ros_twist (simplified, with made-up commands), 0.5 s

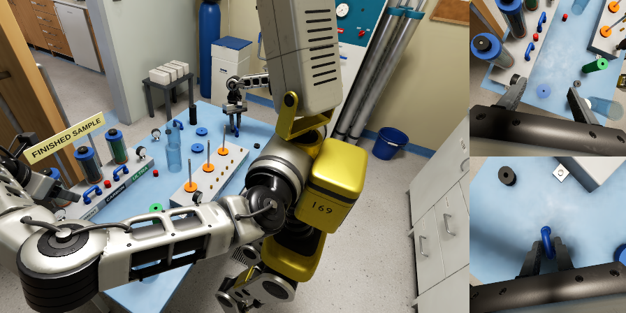R 403 -406 47, -20 14 -97, 55 83 0, 24. L 511 341 224, 8 -46 -88, -98 -17 0, 72. Base. Camera -17 498 717, 31 -69 -66, -88 -47 8

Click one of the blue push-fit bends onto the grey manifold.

right_twist: {linear: {x: 0.000, y: 0.000, z: -0.012}, angular: {x: 0.00, y: 0.00, z: 0.00}}
right_gripper: {position: 0.024}
left_twist: {linear: {x: 0.000, y: 0.000, z: 0.000}, angular: {x: 0.00, y: 0.00, z: 0.00}}
left_gripper: {position: 0.072}
cmd_vel: {linear: {x: 0.000, y: 0.000}, angular: {z: 0.000}}
